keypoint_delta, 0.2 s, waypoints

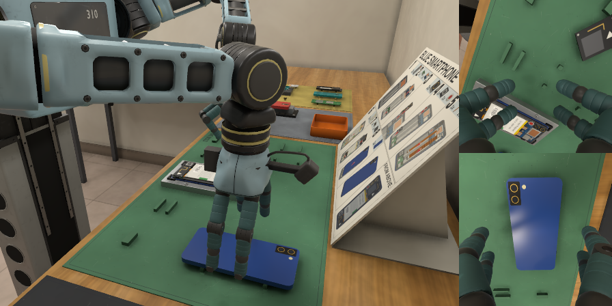R 22 296 371, 0 100 0, -32 0 -95, 112, tips 19 -66 131, 19 66 131, -19 66 131, -19 -66 131. L 4 293 715, -7 100 -7, 97 9 24, 44, tips 19 30 114, 19 -30 114, -19 -30 114, -19 30 114. Base. Camera 349, 1 42 91, 100 -2 0

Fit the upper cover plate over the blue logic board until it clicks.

R500500500i500500500m500499500r500500500 L548511553494501513497496482t500501500i500500500m500500500r500500500 B500500500
